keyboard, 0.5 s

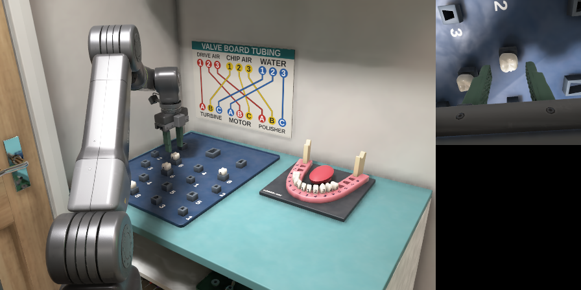R -163 526 1224, 0 100 0, 62 0 79, 43. Base. Camera 595, -1 40 92, 100 4 0

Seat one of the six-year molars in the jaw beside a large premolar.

> d1 f6
